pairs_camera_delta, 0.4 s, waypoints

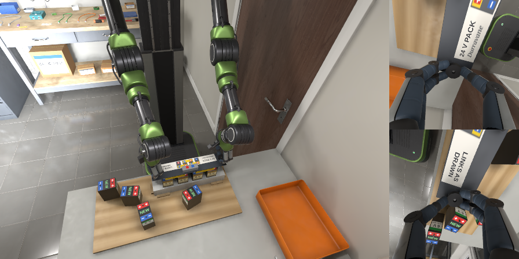R -173 173 843, -3 68 73, 64 57 -51, 19, tips 0 -19 144, 12 19 146, -12 16 145. L 121 123 909, -4 68 73, -43 -67 60, 19, tips 0 19 144, 12 -17 145, -12 -17 146. Base. Camera 901, 4 -68 -73

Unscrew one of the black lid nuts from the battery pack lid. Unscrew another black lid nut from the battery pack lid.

R: position x=+1 y=-1 z=-1 rotation rx=+1.8 ry=-35.3 rz=-37.2 grip=-15 thumb thumb_x=+0 thumb_y=+18 thumb_z=-7 index index_x=+0 index_y=-16 index_z=-6 middle middle_x=+0 middle_y=-10 middle_z=-4 | L: position x=-1 y=+0 z=-1 rotation rx=+2.1 ry=-34.8 rz=-37.1 grip=-15 thumb thumb_x=+0 thumb_y=-11 thumb_z=-4 index index_x=+0 index_y=+7 index_z=-3 middle middle_x=+0 middle_y=+8 middle_z=-3 | base forward=+0 left=+0 turn_left=+0.0
